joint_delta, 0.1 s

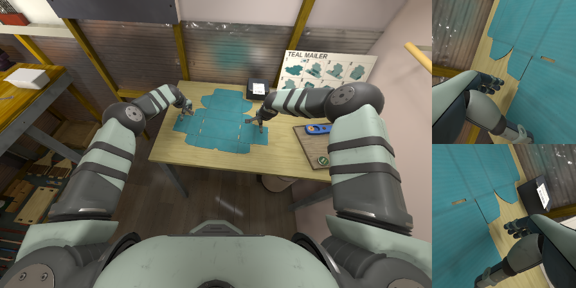R joints 107 15 31 75 34 3 -28, 625 -220 909, -11 -16 -98, 99 -1 -11, 81, tips 12 -11 103, 18 89 104, 3 90 106, -10 90 102. L joints 94 5 37 41 28 -16 -55, 697 159 909, -5 19 -98, -93 35 11, 81, tips 13 10 103, 18 -89 104, 3 -89 105, -11 -90 102. Torso joints 804. Base. Head 0 58. Camera 124 0 1523, 53 0 -85, 0 -100 0

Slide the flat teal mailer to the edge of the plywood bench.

R469493494473484507498500t500500500i500500500m500500500r500501500 L456480486435481482499500t500500500i500500500m500500500r500500500 B500500500
